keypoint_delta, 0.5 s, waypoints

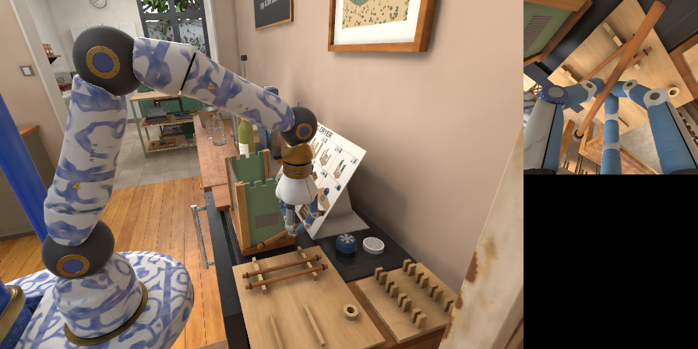R 56 396 514, -2 100 4, 57 4 -82, 8, tips 0 -17 146, 7 5 146, -8 6 145. Base. Camera 539, -3 44 90, 100 6 0

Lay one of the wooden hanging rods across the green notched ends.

R501418524501500489503499512t500505498i497497498m500497499 B500500500
